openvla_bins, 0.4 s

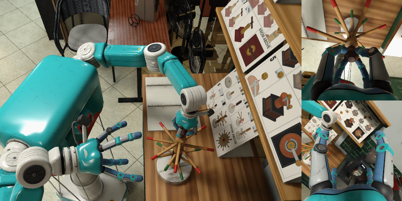R -50 121 618, 91 -9 39, 30 80 -51, 126, tips 0 -73 123, 72 0 123, 0 72 123, -72 0 123. L 128 119 994, -5 61 79, 83 47 -31, 30, tips 0 20 123, 22 0 123, 0 -23 122, -22 0 122. Base. Camera 2054, 2 -61 -79

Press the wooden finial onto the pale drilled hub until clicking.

128 128 128 128 128 128 255 128 128 128 128 128 128 128 128 128 128 128 128 128 132 134 128 128 128 30 128 128 128 128 128 128 128 128 128 128 128 128 128 128 128
